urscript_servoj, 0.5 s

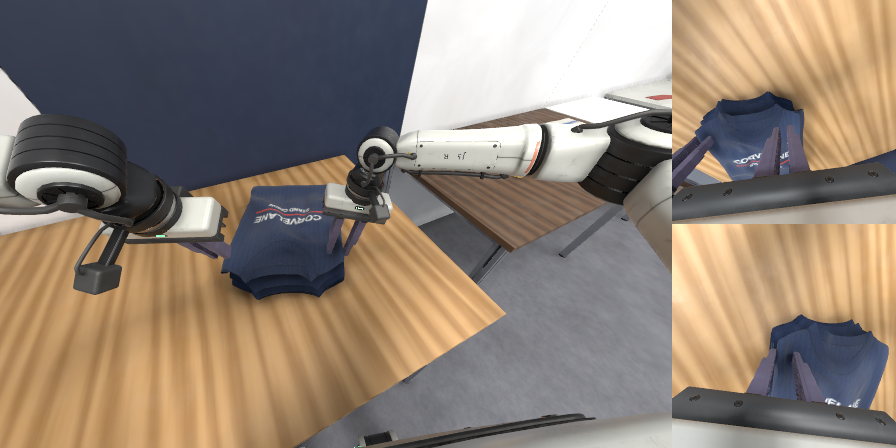R joints 95 31 -102 94 -81 68 -113, 486 -65 95, 2 25 -97, 10 96 25, 30. L joints 110 50 -102 127 -99 78 -108, 443 171 181, 37 -4 -93, 10 99 0, 12. Torso joints 348. Base. Head -8 45. Camera 150 -12 519, 70 -10 -71, -14 -99 0
servoj([1.6594, 0.5350, -1.7716, 1.6397, -1.4052, 1.1805, -1.9724]) # right
rq_move(195) # right
servoj([1.9174, 0.8724, -1.7764, 2.2179, -1.7195, 1.3618, -1.8771]) # left
rq_move(231) # left
set_torso([0.348])
set_base([0.000, 0.000, 0.0000])
set_head([-0.1407, 0.7871])

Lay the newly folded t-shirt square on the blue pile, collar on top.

servoj([1.7109, 0.5403, -1.7787, 1.6430, -1.3664, 1.2236, -1.9857]) # right
rq_move(115) # right
servoj([1.9149, 0.8722, -1.7784, 2.2181, -1.7232, 1.3599, -1.8760]) # left
set_torso([0.349])
